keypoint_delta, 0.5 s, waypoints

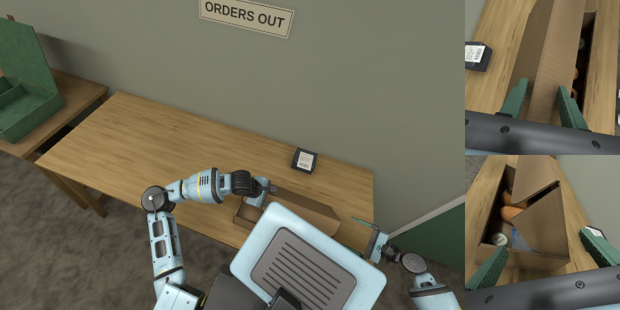R 523 874 297, -70 38 61, 27 -64 72, 106. L 209 820 411, 66 74 10, -32 41 -86, 44. Base. Camera 1071, 5 79 61, 100 -6 0

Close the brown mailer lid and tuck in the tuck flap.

R500474501514511494507535496 L496511494505496510502496500 B500500500
